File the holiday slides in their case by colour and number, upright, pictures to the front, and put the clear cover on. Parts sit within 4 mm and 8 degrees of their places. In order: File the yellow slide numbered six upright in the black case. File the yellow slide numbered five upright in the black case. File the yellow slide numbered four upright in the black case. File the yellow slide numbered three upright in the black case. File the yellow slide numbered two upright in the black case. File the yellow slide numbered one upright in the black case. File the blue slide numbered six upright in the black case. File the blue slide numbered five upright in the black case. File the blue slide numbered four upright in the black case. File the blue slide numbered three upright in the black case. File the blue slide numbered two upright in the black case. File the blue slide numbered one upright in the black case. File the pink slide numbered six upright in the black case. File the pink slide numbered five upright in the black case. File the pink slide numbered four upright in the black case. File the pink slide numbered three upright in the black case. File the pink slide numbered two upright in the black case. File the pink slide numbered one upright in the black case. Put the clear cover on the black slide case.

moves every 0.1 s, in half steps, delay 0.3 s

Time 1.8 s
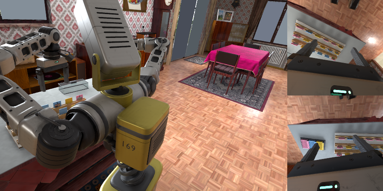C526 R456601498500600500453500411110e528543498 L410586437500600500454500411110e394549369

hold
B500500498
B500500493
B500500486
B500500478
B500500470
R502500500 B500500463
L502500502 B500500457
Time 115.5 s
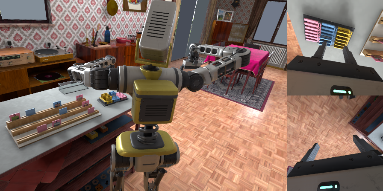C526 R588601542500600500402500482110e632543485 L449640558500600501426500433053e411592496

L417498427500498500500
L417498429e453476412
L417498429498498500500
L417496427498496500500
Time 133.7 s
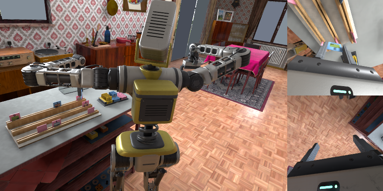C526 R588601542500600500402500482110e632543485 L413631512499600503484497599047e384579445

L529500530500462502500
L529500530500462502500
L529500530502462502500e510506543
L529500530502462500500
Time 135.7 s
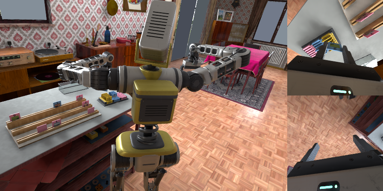C526 R588601542500600500402500482110e632543485 L445631544490600500400490498047e404587491

L530506528500462502500e535498531
L530510528500462500500e537500531
L531512530500462500500e539504529
L533518534500464502500
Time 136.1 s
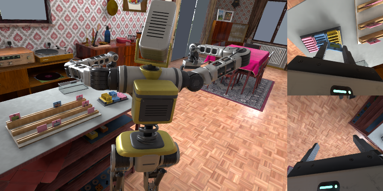C526 R588601542500600500402500482110e632543485 L451632550490599497405489469047e410586498

L535530533500466502500
L528546528500474500500
L519554519500486500500
L510548511
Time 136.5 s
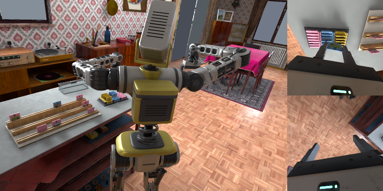C526 R588601542500600500402500482110e632543485 L457634556491599493416489447047e419587504

L505536503
L500528500
L500522500
L500514500
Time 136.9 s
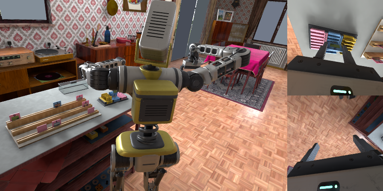C526 R588601542500600500402500482110e632543485 L463645561491599491426487434047e426591507

hold
hold
hold
L500500500
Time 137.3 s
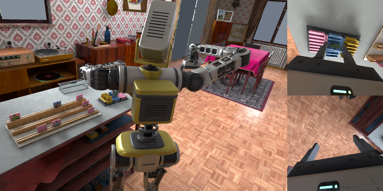C526 R588601542500600500402500482110e632543485 L463649562491599492426488434047e427593507

L502500500
L504502497
L504506497
L502508500
L503510504
L503510504
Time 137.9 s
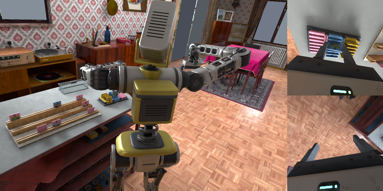C526 R588601542500600500402500482110e632543485 L463650561491599492425488434047e427594507

L500510500502500500500
L500510500503500495500
L500512498505500493500
L500510498507500493500
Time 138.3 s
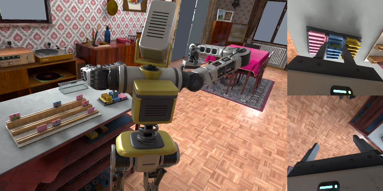C526 R588601542500600500402500482110e632543485 L464652562491599492426487434047e428594507

L500510498507500493500
L498510500507500493500
L500510500507500491500
L500508500505500493500
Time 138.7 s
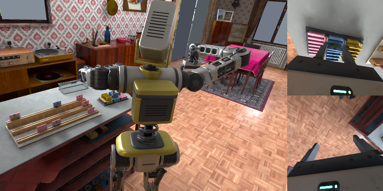C526 R587601542500600500402500482110e632543485 L463654561494600495425492434047e425596505

hold
hold
L500500500
hold
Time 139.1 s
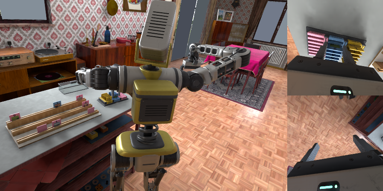C526 R587601542500600500402500482110e632543485 L463656561500600500425500434047e422598502

L500500500500500500510
L500500500500500500506
hold
hold
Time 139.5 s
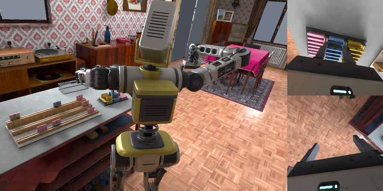C526 R588601542500600500402500482110e632543485 L463656561500600500425500434047e422598502

L500494500
L500480500
L496462499e490478501
L491446493e482470499
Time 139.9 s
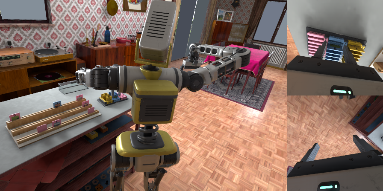C526 R588601542500600500402500482110e632543485 L463656561500600500425500434053e422598502

L475438481
L450442463500498500500
L426454450
L417470441500496500500
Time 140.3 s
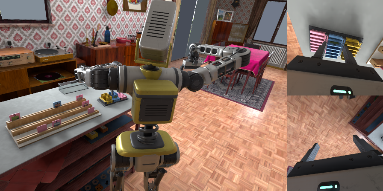C526 R588601542500600500402500482110e632543485 L462649560500600500425500434053e419594502

L414484438500496498509
L412492436
L412496436498498500500
L412496438498496500500e450478420
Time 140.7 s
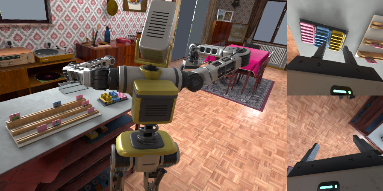C526 R587601542500600500402500482110e632543485 L451639552500600501426500433053e406590492

L412496438498496500500
L412496436
L414498436500496500500
L412496438
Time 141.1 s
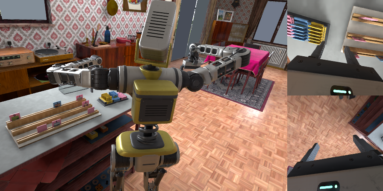C526 R588601542500600500402500482110e632543485 L429637537500600500428500431062e393588475

L412496438500496500500
L412496436
L412498436498496500500
L412502438
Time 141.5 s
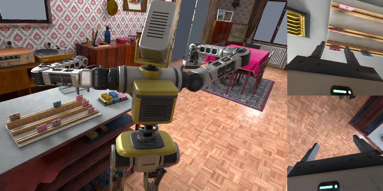C526 R588601542500600500402500482110e632543485 L410636524500600501430501429062e386583455

L417508441500498500500
L425516446500498502500
L446522459
L473526480
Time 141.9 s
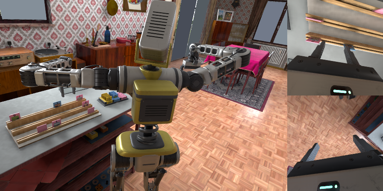C526 R588601542500600500402500482110e632543485 L393636512501600500431500427062e384576438

L491522495
hold
hold
hold
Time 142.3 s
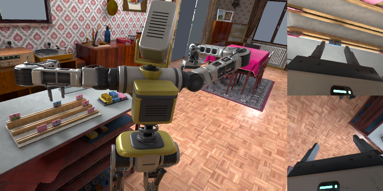C526 R588601542500600500402500482110e632543485 L379640502500600500432500427062e385573430

L498514502
L496530503498500500500
L496534501
L498528500
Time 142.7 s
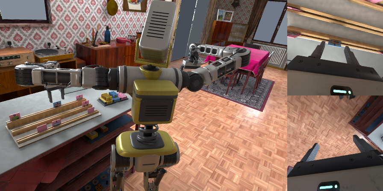C526 R588601542500600500402500482110e632543485 L379642501500600500432500427062e385573431

L500516500
hold
hold
L500500500500500500482
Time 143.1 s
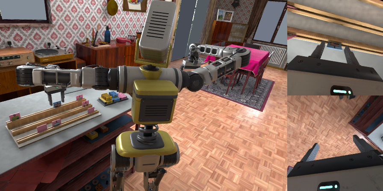C526 R587601542500600500402500482110e632543485 L378647502500600499432499427062e385575433

hold
hold
hold
L500500500500500500495
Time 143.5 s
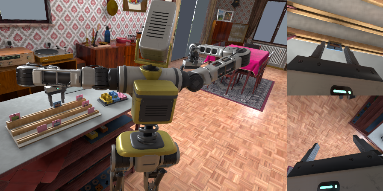C526 R588601542500600500402500482110e632543485 L378649502500600499432499427061e385575433

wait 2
L500486500
L500468500
L505446503
L516436510
L542440526
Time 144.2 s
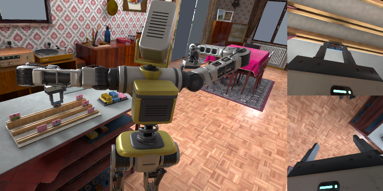C526 R587601542500600500402500482110e632543485 L378647502500600499432499427047e385574433

L567454545498502502500
L583472557496502503500
L588486560496502503500e497524575
L588494560498504502500e504522580
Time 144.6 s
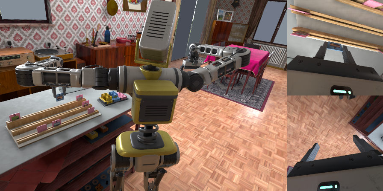C526 R588601542500600500402500482110e632543485 L383635504500600500432499427047e385574433

L590496560498504502500
L589500558498504500500
L590500560498504500500
L590500560498502502500
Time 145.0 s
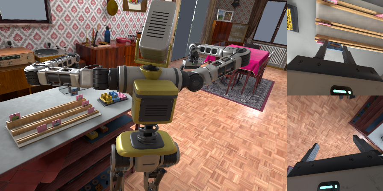C526 R588601542500600500402500482110e632543485 L403631518497600497430496429047e385579448

L590500560498502502500
L587500558498504502500
L587500558498504502500e551506590
L590500560498504502500e559500588
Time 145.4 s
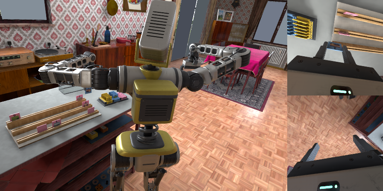C526 R588601542500600500402500482110e632543485 L423631531495600496429494430047e390585468

L590502560498504502500e565492584
L589506558498504502500e570486579
L587514558498502502500e575488572
L581528555498502502500e580504563
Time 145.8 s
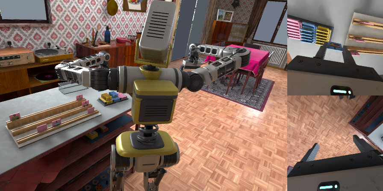C526 R588601542500600500402500482110e632543485 L442631544493600493427491432047e401587488

L572542550
L549552533500502500500
L525552517
L509546505
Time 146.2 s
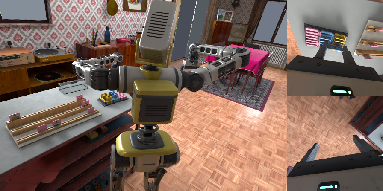C526 R588601542500600500402500482110e632543485 L460635556491599492426488434047e418585503

L500536502
L500528500
L500522500
L500512500
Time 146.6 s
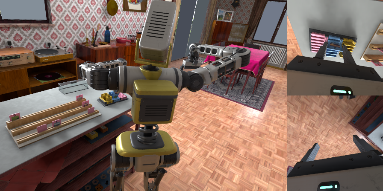C526 R588601542500600500402500482110e632543485 L466645559491599492426488434047e426590507

hold
L500502498
hold
hold
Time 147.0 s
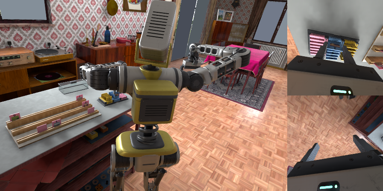C526 R588601542500600500402500482110e632543485 L466649559491599492426488434047e426592507

hold
L500502500
L500506498
L500508500
L502508502
L502510502
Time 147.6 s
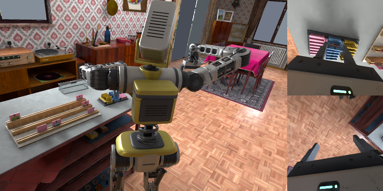C526 R588601542500600500402500482110e632543485 L466650559491599492426488434047e426593507

L500512500502502500500
L500512500504502497500
L500510498505500495500
L498508498505500493500
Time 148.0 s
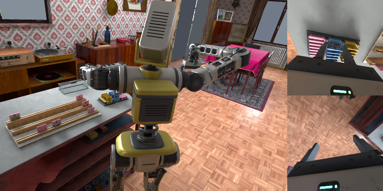C526 R588601542500600500402500482110e632543485 L466652559491599492426488434047e427593506

L498510498507500491500
L498510498507500491500
L500510498507500493500
L500508498505500495500
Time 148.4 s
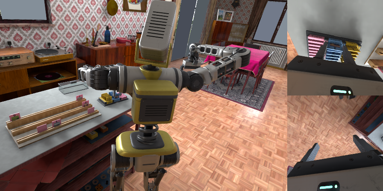C526 R588601542500600500402500482110e632543485 L465654559494600495425492434047e424595505

hold
hold
L500500500
hold
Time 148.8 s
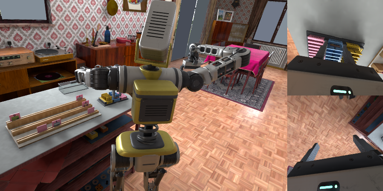C526 R588601542500600500402500482110e632543485 L465656558499600500425499434047e420597502

L500500500500500500510
L500500500500500500506
hold
hold
L500494500
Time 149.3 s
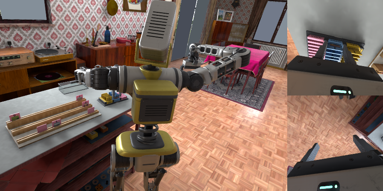C526 R588601542500600500402500482110e632543485 L465656558499600501425500434050e420597502

L500480500
L498462498
L491446493e484470500
L475440481
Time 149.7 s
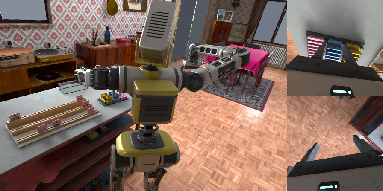C526 R588601542500600500402500482110e632543485 L465655558499600500425500434053e420597502

L450442461
L431456445500498498500
L420472437
L416486433498498500500
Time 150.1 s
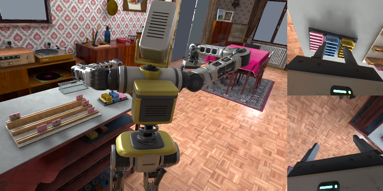C526 R588602542500600500402500482110e632543485 L461644555499600501425500434053e416592501

L416492433
L416496433498498500509
L416498433e449478412
L416498433500496500500
